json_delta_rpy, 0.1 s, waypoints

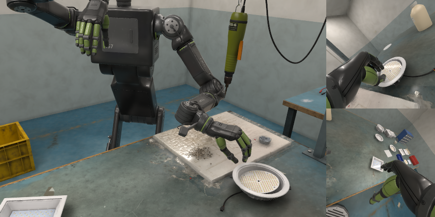R 424 45 406, 0 0 -100, 100 0 0, 96, tips 15 -12 123, 21 106 124, 4 106 125, -13 107 122, -28 104 102. L 474 504 90, 15 51 -85, -24 -81 -53, 15, tips 15 -32 124, 21 -62 125, 4 -62 125, -12 -62 121, -28 -64 109. Camera 1239 382 591, -90 -15 -41, -17 99 2

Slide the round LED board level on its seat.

{"right": {"position": {"x": -0.1, "y": 0.1, "z": 0.0}, "rotation": {"roll": 0.1, "pitch": -0.1, "yaw": 0.0}}, "left": {"position": {"x": 5.6, "y": 23.8, "z": 5.6}, "rotation": {"roll": 4.0, "pitch": -0.6, "yaw": 3.4}, "grip": 1.00, "thumb": {"thumb_x": 0.4, "thumb_y": 42.8, "thumb_z": -0.8}, "index": {"index_x": 0.0, "index_y": -41.8, "index_z": 0.2}, "middle": {"middle_x": -0.1, "middle_y": -45.0, "middle_z": -0.5}, "ring": {"ring_x": -0.1, "ring_y": -42.5, "ring_z": 0.9}, "little": {"little_x": -0.8, "little_y": -39.6, "little_z": -6.8}}}
